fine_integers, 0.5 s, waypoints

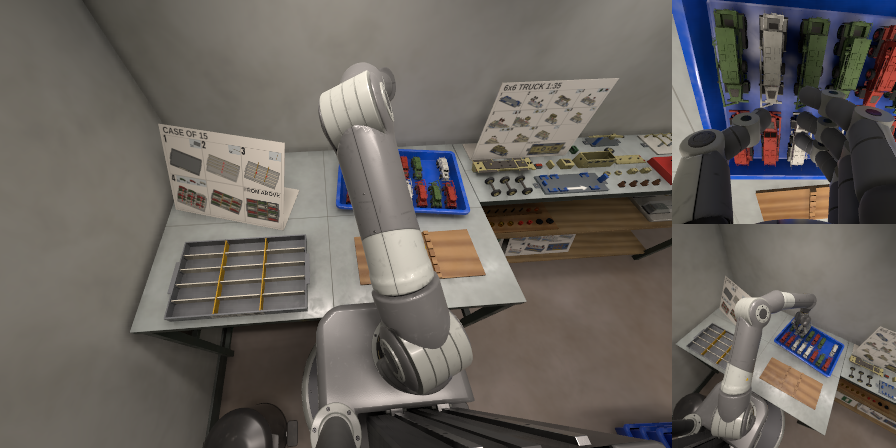R 708 -38 96, -2 -4 -100, -12 -99 5, 29, tips 0 -27 176, 30 25 178, 0 25 178, -30 25 178. Base. Head -5 57. Camera 10 151 770, 54 -4 -84, -8 -100 0
70766,-3760,9632,30906,-1934,-202,2900,0,-2695,17609,3034,2461,17830,0,2535,17782,-3034,2510,17826,0,0,0,-805,10010

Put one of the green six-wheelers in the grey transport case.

76273,-7615,8232,30934,-1967,11,2873,0,-2710,17604,3034,2513,17856,0,2547,17776,-3034,2501,17845,0,1,-11,-801,10011
